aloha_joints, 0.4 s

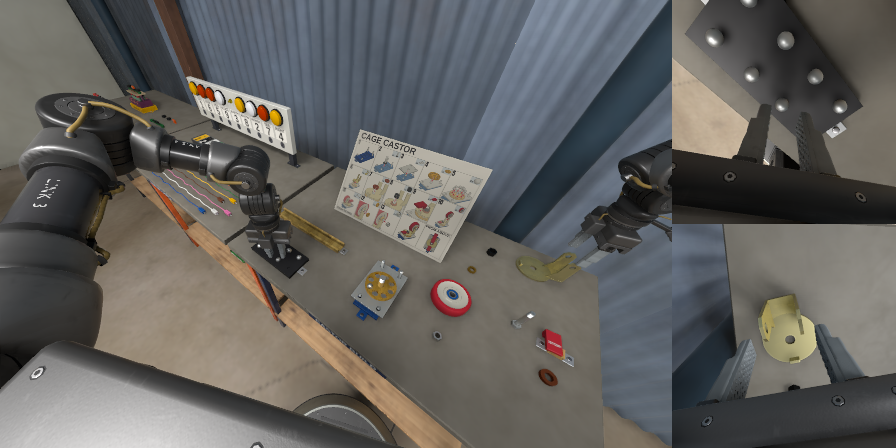R joints 101 31 -140 37 -68 40 18, 635 -533 110, 0 0 -100, -99 15 0, 60. L joints 102 39 -120 112 -65 1 -9, 479 286 54, 0 -1 -100, 18 -98 1, 26. Torso joints 740. Base. Camera 128 20 597, 68 16 -72, 23 -97 0
[1.785, 0.674, -2.100, 1.951, -1.140, 0.017, -0.159, 0.24, 1.757, 0.549, -2.442, 0.644, -1.185, 0.701, 0.318, 0.55, 0.740, 0.000, 0.000, 0.000]

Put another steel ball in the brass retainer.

[1.779, 0.678, -2.104, 1.944, -1.137, 0.010, -0.168, 0.24, 1.757, 0.549, -2.441, 0.645, -1.186, 0.699, 0.319, 0.55, 0.740, 0.000, 0.000, 0.000]
